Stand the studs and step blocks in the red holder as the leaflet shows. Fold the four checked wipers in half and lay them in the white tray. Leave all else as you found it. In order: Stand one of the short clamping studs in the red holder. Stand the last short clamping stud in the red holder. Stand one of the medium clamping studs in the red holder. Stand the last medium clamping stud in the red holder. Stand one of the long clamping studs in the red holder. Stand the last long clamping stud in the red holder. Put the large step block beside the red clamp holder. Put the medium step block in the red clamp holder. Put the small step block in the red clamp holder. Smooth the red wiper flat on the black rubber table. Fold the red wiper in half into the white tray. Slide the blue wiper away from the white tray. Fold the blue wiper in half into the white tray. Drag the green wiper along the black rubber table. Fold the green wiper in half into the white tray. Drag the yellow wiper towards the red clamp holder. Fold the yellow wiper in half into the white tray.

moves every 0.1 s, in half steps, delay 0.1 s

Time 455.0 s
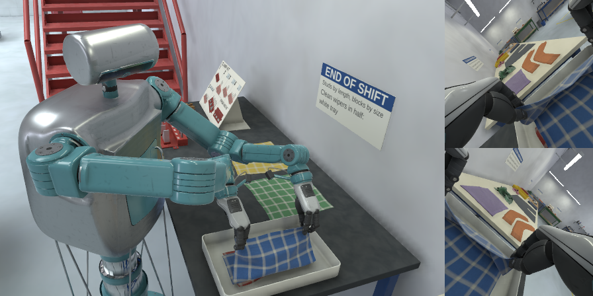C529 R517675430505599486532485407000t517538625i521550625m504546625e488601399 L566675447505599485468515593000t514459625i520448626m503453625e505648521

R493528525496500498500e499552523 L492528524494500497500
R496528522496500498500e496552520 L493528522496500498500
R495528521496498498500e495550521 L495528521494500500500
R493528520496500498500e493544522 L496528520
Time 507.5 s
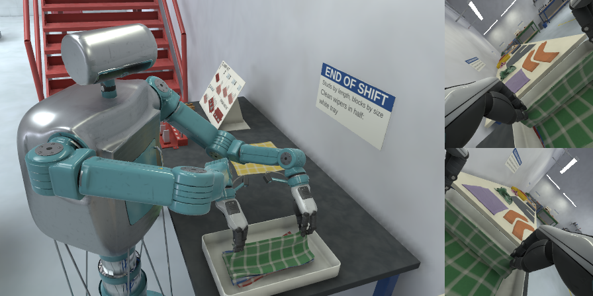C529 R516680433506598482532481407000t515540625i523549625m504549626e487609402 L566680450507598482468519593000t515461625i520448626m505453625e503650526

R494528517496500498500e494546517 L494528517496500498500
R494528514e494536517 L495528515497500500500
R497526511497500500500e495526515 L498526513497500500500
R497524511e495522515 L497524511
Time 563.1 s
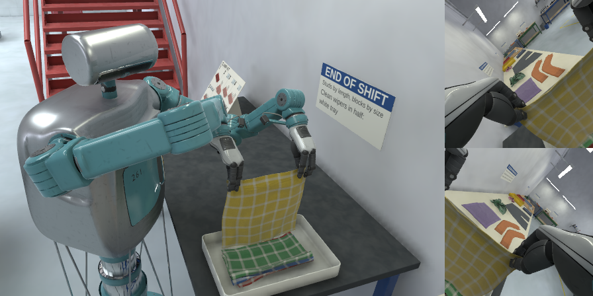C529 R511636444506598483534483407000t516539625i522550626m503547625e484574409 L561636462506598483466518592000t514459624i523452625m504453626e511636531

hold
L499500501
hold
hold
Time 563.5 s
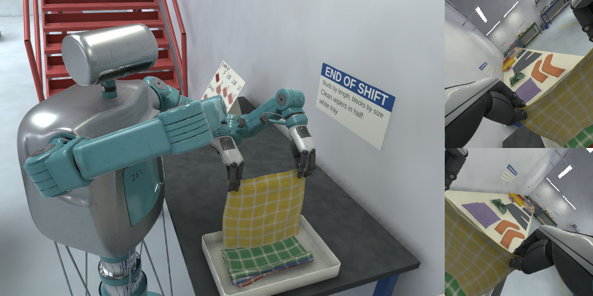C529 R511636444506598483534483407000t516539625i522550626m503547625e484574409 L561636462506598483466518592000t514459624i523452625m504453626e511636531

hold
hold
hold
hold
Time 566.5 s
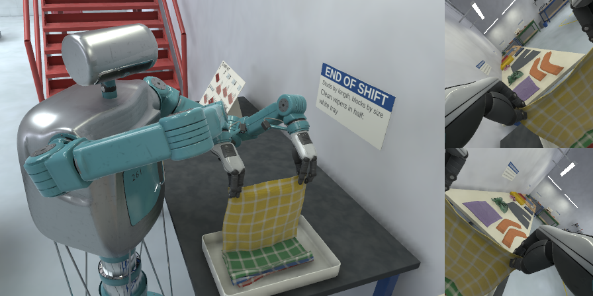C529 R512640442505599486534485407000t516539625i522550626m503547625e485578405 L562640460505599486466515593000t514459624i523452625m504453626e511637529

R510520472504500502500e503522465 L510520472504500502500
R508522471503500500500e500512470 L510520472504500502500
R511524471503500500500e498508472 L511524471
R511526471503500500500e498508474 L511526471503500500500
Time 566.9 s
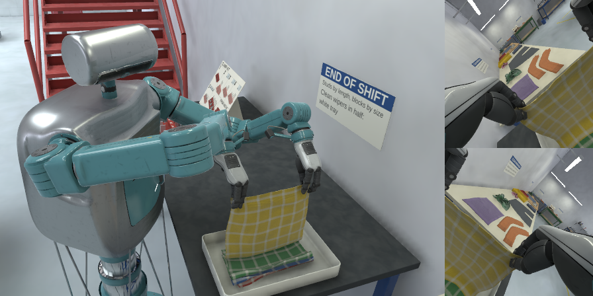C529 R514645436504599489534489407000t516539625i522550626m503547625e486582398 L564645454504599489466511593000t514459624i523452625m504453626e512636524

R510530472e500510476 L510530472
R510534472503500500500 L510534472
R510534472 L510534472501500501500
R510534472 L510534472
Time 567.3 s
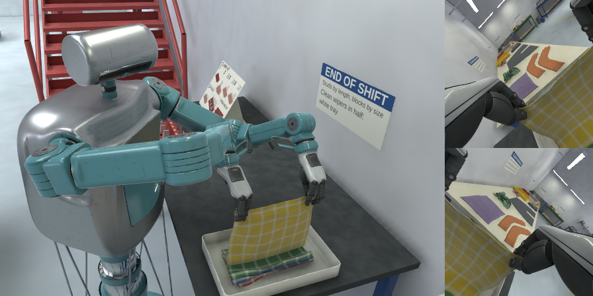C529 R517652429503600491534491406000t516539625i522550626m503547625e485585392 L567652447503600491466510594000t514459624i523452625m504453626e512636518

R510534472 L510532472501500499500
R510534472501500501500 L510534472
R511532471 L511534471
R510532469 L511532471
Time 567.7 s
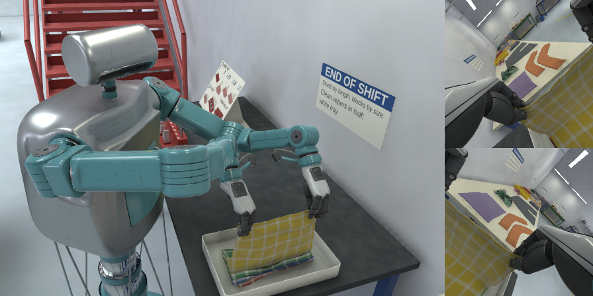C529 R519659423503600492534492406000t516539625i522550626m503547625e485589387 L569659442503600492466509594000t514459624i523452625m504453626e511636512

R511532471 L510530469
R510532472 L510530472
R508530476 L510530475
R508526476 L508528479
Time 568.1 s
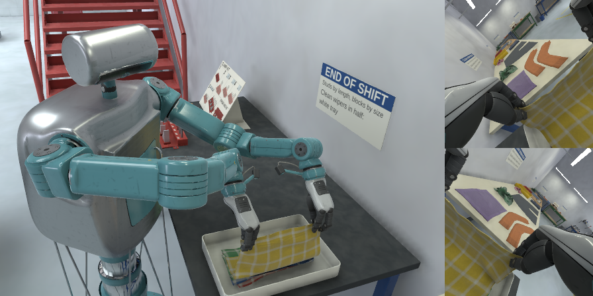C529 R521665418503600492534492406000t516539625i522550626m503547625e484592385 L571665436503600492466509594000t514459624i523452625m504453626e510635508

R507524480 L507524480
R506520486 L505520485
R505514490 L505514490
R502508493 L503508494
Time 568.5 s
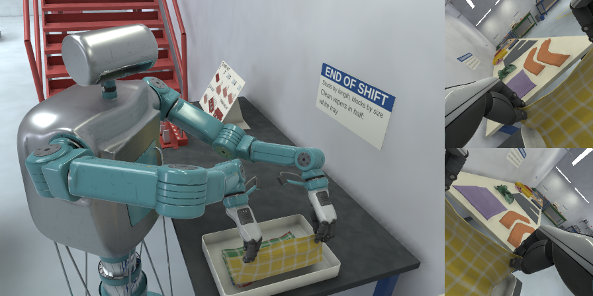C529 R522670414503600492534492406000t516539625i522550626m503547625e484594382 L572670432503600492466509594000t514459624i523452625m504453626e510633503

hold
hold
hold
hold
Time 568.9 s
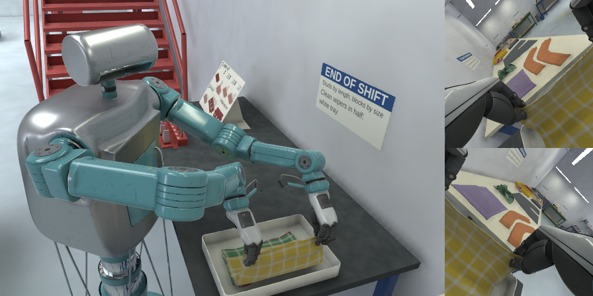C529 R523671413503600492534492406000t516539625i522550626m503547625e484595382 L573671431503600492466509594000t514459624i523452625m504453626e510633502

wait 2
R498500504 L498500504
R498500510e502494509 L497500508
R495498515 L495500515
R493496522 L493498522
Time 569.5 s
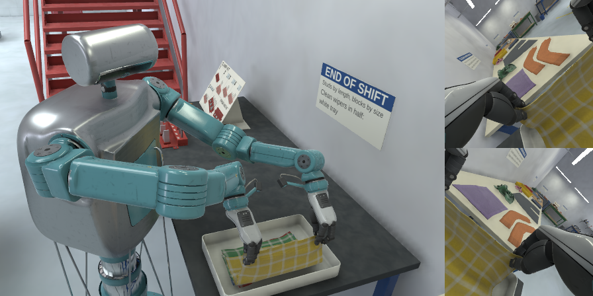C529 R522671414503600492534492406000t516539625i522550626m503547625e484595383 L572671432504600492466509594000t514459624i523452625m504453626e510633503

R489498529499500499500 L490498528
R489500532497500500500 L489500532499500501500
R489502535497500500500 L489502535497500500500
R489504535496500498500 L489504535496500498500
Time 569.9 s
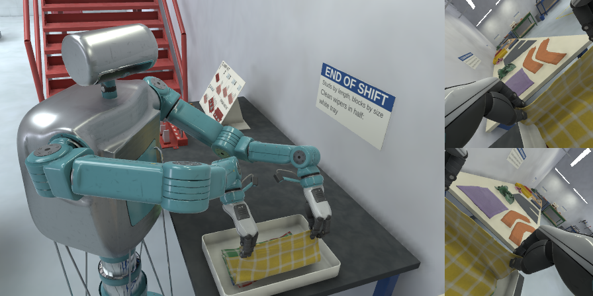C529 R520671420503600491534490407000t516539625i522550626m503547625e486595387 L570671438503600491466509594000t514459624i523452625m504453626e509638509

R489508535496500498500 L489508535496500498500
R489512532496500498500 L489512535494500500500
R490516531493502498500 L489516532493500498500
R490520531493500498500 L489518529493502498500
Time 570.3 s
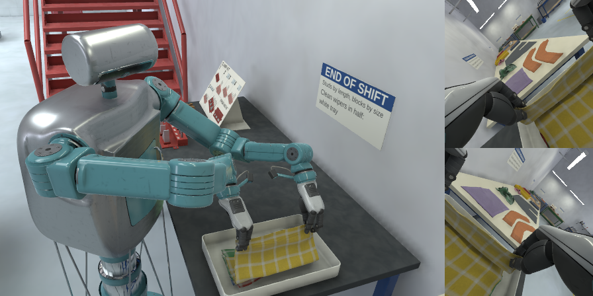C529 R518673427504599488534487407000t516539625i522550626m503547625e487597394 L568673445505599487466513593000t514459624i523452625m504453626e507644517

R490522528494500497500e504538529 L490522528494502497500
R490524525494500497500e502552520 L493526525496500498500
R492530521496500498500e499556517 L493530520494500500500
R493532520496500498500e496552517 L493530520
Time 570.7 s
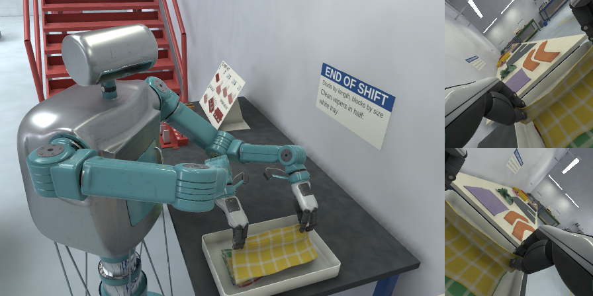C529 R516678433506598483533482407000t516539625i522550626m503547625e488605400 L566678451506598483467518593000t514459624i523452625m504453626e503650524

R494532517496500498500e495550515 L494530517496500498500
R495530515e494548514 L495532515
R497530511497500500500e494540514 L497532511496500498500
R497528508496500498500e494530514 L498528510
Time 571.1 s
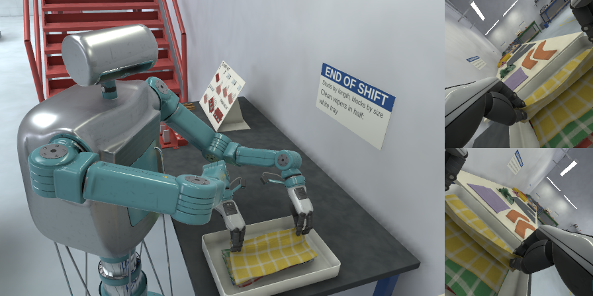C529 R515684436507598481533480408000t516539625i522550626m503547625e488616404 L565684454507598481467521592000t514459624i523452625m504453626e499654527

R497528508e494526514 L497528508497500500500
R498528507497500497500e494524514 L498526507499500499500
R498526504e494522511 L497526506499500499500
R498522504499500499500e495520510 L498524504497500500500
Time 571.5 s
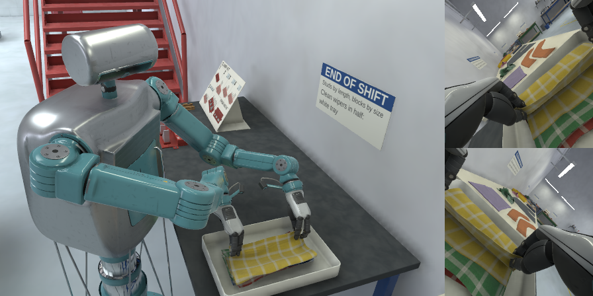C529 R514690438508597478533477408000t516539625i522550626m503547625e486622407 L564690456508597479467523592000t514459624i523452625m504453626e497656529

R498516504e495516507 L498516504497500500500
R498512504 L499510501
hold
hold
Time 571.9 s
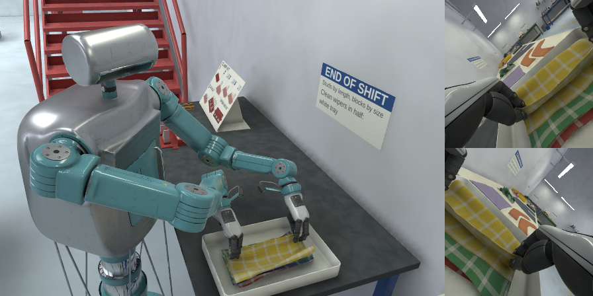C529 R514693438508597478533476409000t516539625i522550626m503547625e485625408 L564693456508597477467524591000t514459624i523452625m504453626e496657529

L500502500
hold
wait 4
Rt501516494i498489495m501497498 Lt503485494i497509496m500505497
Rt500509497i499496498m501502499 Lt502492497i498503498m500499498
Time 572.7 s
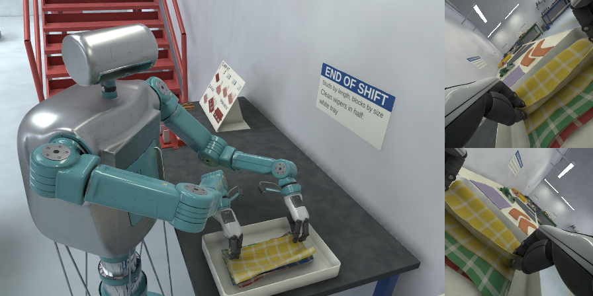C529 R514693438508597478533476409000t516539625i522550626m503547625e485625408 L564693456508597477467524591000t514459624i523452625m504453626e496657529

Rt500501499i500504500m501508500 Lt502501499i498494500m500493499
Rt500497500i501505500m500509501 Lt502504500i499491501m500491500
Rt500496500i500504499m500508501 Li499492500m500493500
Ri500504499 Lt502504501i499494500
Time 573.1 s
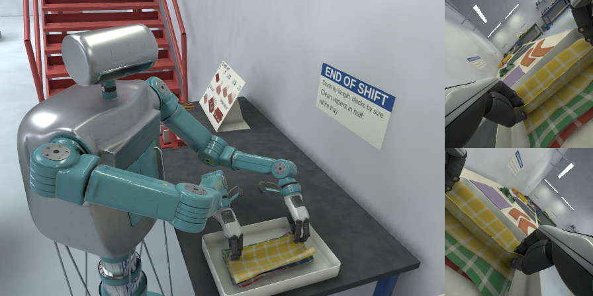C529 R514693438508597478533476409000t515540624i521554626m504553625e485625408 L564693456508597477467524591000t514460624i522447625m504446625e496657529

Rt500499500i500502500m500501500 Lt501502500i499498500
Lt500501500i500501500
Rt500498500i500502500m500502500 Lt500502500i500499500m500498500
R500500500499500501500m500502500
